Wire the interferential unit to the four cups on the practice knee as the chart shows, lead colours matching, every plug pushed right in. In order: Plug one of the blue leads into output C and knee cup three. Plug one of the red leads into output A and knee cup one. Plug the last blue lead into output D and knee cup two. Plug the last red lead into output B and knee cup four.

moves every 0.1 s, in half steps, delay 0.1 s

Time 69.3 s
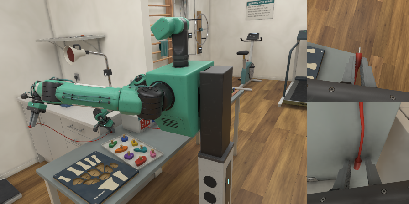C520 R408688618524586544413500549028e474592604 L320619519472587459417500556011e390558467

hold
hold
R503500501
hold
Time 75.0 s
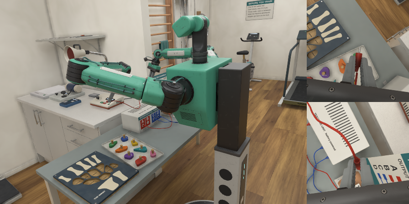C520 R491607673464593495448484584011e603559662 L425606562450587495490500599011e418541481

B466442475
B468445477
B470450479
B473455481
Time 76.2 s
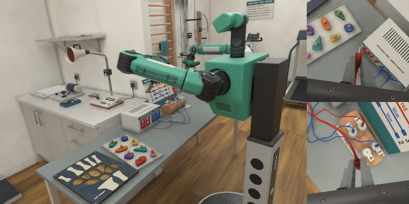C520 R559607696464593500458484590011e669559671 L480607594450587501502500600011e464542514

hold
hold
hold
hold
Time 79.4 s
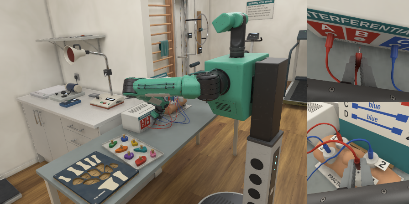C520 R551652712414550493491500600011e673594669 L483675615462587531563500578011e464579529

hold
hold
R499498499
L499498499
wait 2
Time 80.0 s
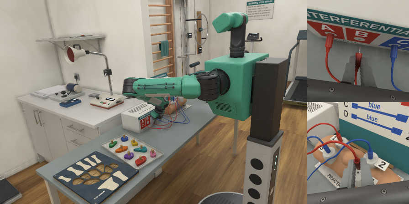C520 R551652712414550493491500600011e673594669 L483675615462587531563500578011e464579529

hold
R501502490 L494498497
R500508486 L487498499
R500510489 L486498503
R500508494 L490498504
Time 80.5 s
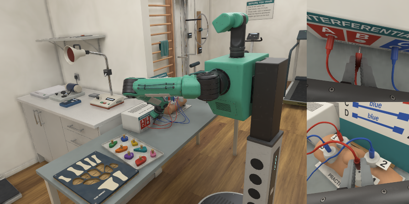C520 R551653711414550493491500600011e673595669 L482675615462587531563500578011e463579529

R500508497 L493498504
R500508497 L493498504
R500508497 L492498503
R500512497 L490498504501502501500
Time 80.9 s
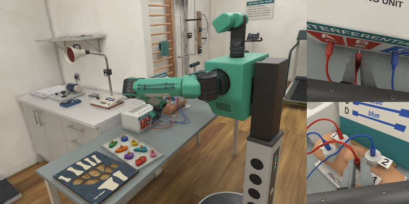C520 R551655711414550493491500600011e673596669 L480675616462587531563500578011e463579529

R497516497 L489500506
R497518497500500497500 L486498508501500501500
R497518497 L487498510
R499518499 L489498508
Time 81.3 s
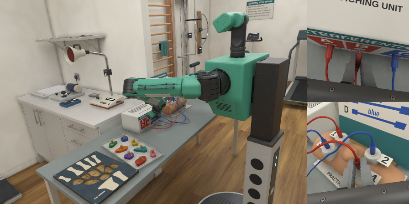C520 R551657711414550493492500600011e673597669 L479675617462587532564500577011e464579529

R499518499499500496500 L490498507503500503500
R497518497
L489498506
hold
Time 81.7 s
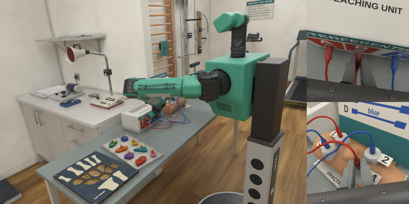C520 R551657711414550493492500600011e672597669 L478675617462587532564500577011e464579530

R497518497
R497524497500498494500 L486498508e504496510
R497532497 L482498513503498503500
R499538499500500494500 L479498516
R499542499500500492500 L477498517
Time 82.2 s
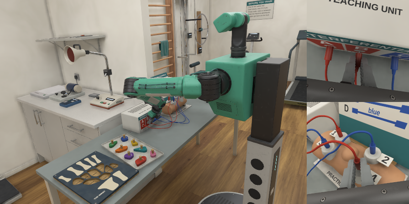C520 R551657711414550492491500600011e671598669 L478675618462587531563500577011e464579530

R499540499 L477498517503500506500
R499542499499500490500 L479498516
R499544499 L479498516
R499546499 L476498516
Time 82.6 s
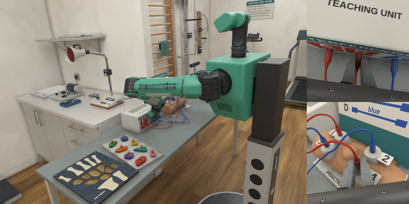C520 R551658711414550492491500600011e671599669 L477675618462587531563500577011e464579531

R499546499500500489500
hold
hold
R497536497500500492500 L483498511
R499524496500500494500 L490498507503500503500
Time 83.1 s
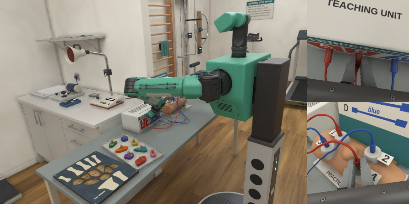C520 R551658711414550492491500600011e671599669 L477675618462587531563500577011e464579531

R499512496501500496500 L496498501501500501500
R499500496501500499500 L501498499500500500500
R499494496 L504498496
R499490496501500501500 L507498493
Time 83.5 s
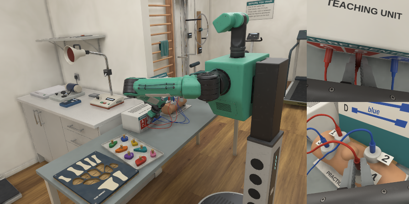C520 R551658711414550492491500600011e672599669 L477675618462587531563500578011e464579530

L507498493500502497500
R499488496
hold
hold
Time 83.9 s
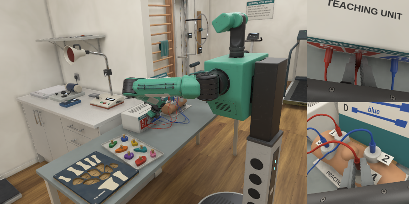C520 R551658711414550492491500600011e673598668 L477675618462587531563500577011e463579529

R499492496501500501517 L504498496500500500517
R497496497 L500498497
R499496496500500500500
R500504497
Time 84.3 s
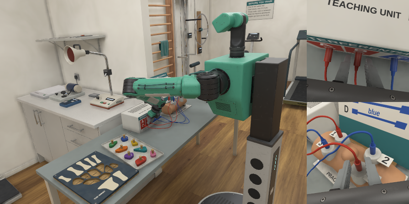C520 R551657711413550493491500600028e673598669 L477675618462587531563500577028e464579529

hold
L500500500501500501500
hold
hold
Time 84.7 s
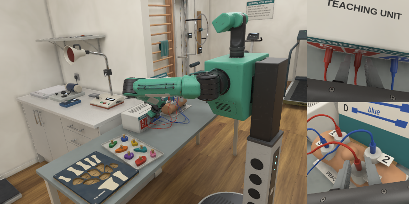C520 R551658711414550492491500600028e672598669 L477675619462587531563500577028e464579530

hold
hold
R517482497 L507482490e499486499
R535460499 L517460483e496474493
R557434503 L525434477
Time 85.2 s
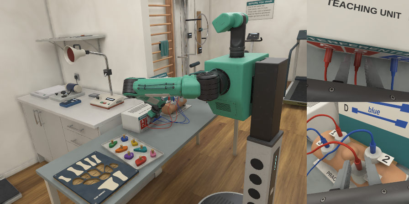C520 R552657711414550492491500600028e674597668 L478674618462587531563500577028e464578529

R566420501 L530420473
R561418501 L525422475e494450483
R548428500 L520434480e499454490
R533446501 L513452487e501468496
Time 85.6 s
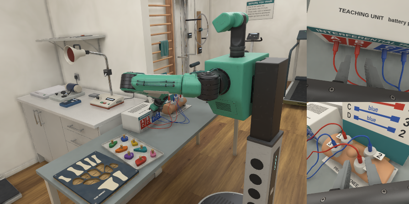C520 R564642712414550493492500600028e686589666 L483659613461587532563500577028e462569525

R520464500 L508468492
R508480497 L504482493
hold
hold
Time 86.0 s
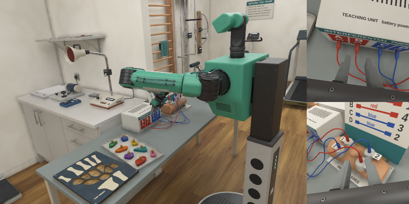C520 R569634712414550492491500600028e691585664 L486652612462587531563500577028e462564524

hold
hold
hold
hold
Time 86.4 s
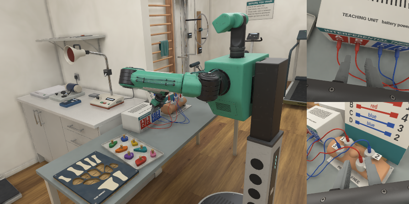C520 R569634712414550492491500600028e691585664 L486651612462587531563500577028e462564524

hold
hold
hold
hold
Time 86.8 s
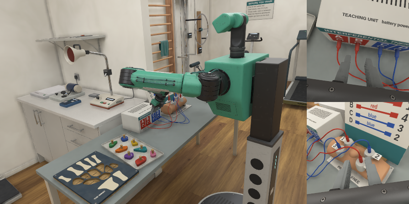C520 R569634712414550492491500600028e691585664 L486651612462587531563500577028e462564524

done
